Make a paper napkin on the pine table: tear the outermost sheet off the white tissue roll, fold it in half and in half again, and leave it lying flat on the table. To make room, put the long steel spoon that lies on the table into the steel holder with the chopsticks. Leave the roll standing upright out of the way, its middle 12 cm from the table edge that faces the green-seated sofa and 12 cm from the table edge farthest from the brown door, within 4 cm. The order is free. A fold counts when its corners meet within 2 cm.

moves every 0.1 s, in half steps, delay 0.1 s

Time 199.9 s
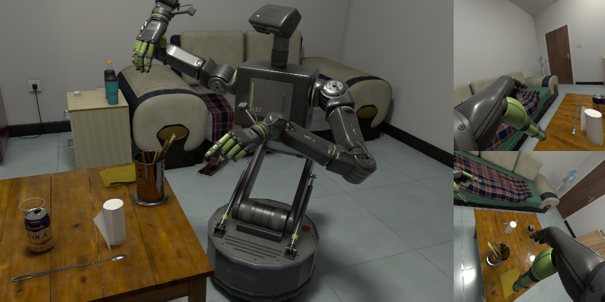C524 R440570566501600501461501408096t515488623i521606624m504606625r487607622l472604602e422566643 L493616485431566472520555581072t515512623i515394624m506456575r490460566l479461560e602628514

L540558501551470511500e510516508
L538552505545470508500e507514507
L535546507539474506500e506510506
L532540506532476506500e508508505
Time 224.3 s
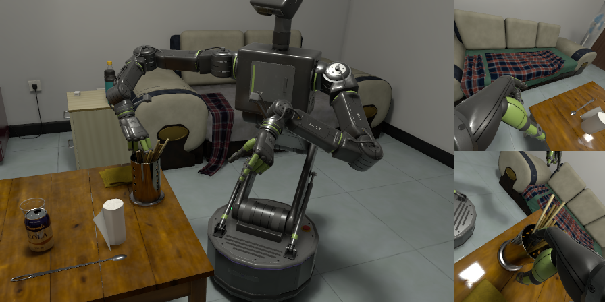C524 R426647555500600500565500424072t515503624i523590625m506591625r490541563l478540558e417581643 L508622488431571485479500598072t515512623i515394624m506456575r490460566l479461560e606619518

Rr500500502
hold
Rr500499501l500499501
R503490501r500499501
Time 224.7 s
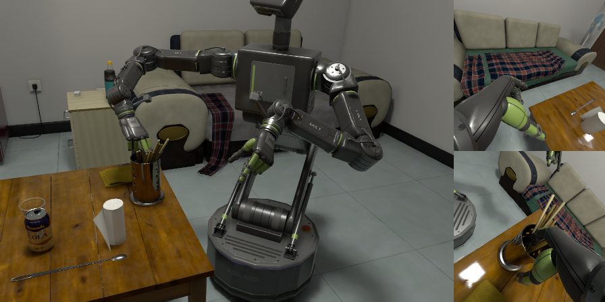C524 R426647555500600500565500424072t515503625i524590625m506591625r490541565l479540559e417581643 L508622488431571485479500598072t515512623i515394624m506456575r490460566l479461560e606619518

R503480501
R501464502
R500450500
R499434494499504503500
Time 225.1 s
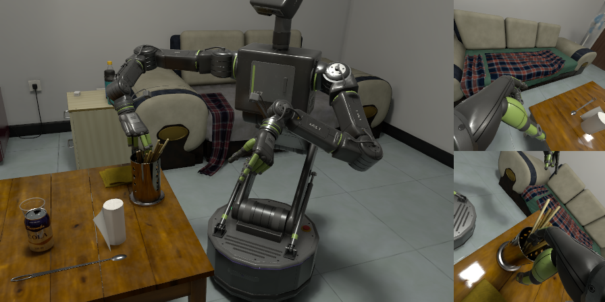C524 R426642556500600500565500424072t515503625i524590625m506591625r490540566l478539560e417580644 L508622488431571485479500598072t515512623i515394624m506456575r490460566l479461560e606619518

R496426486499510503500
R490418476498516504500
R485416465497524507500
R482418455498530508500
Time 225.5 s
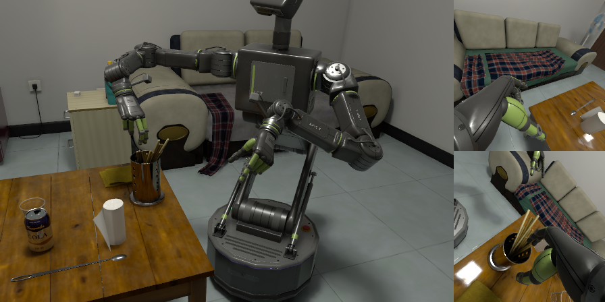C524 R423625551498600498557500418072t515503625i524590625m506591625r490540566l478539560e417578644 L508622488431571485479500598072t515512623i515394624m506456575r490460566l479461560e606619518

R482424448496532509500
R489440441496534509500
R496460437499534510500e497474450
R502482431502534511500
